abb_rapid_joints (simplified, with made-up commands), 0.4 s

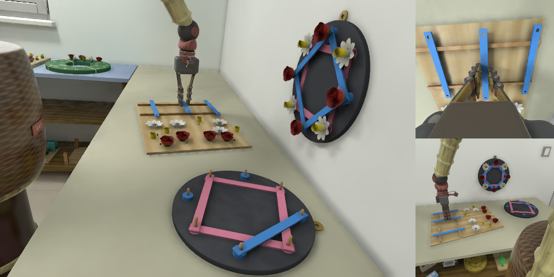R joints -35 50 24 65 0 39 -63, 608 401 831, 0 -1 -100, 99 14 0, 17. Torso joints 313. Base. Camera 513 -656 1161, 18 89 -42, 98 -15 10
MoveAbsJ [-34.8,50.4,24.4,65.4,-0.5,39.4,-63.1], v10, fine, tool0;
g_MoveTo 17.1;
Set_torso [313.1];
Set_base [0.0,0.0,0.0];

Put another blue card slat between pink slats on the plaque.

MoveAbsJ [-28.6,42.9,27.1,72.7,-0.2,37.0,-59.1], v300, fine, tool0;
g_MoveTo 12.4;
Set_base [-0.1,0.0,0.0];
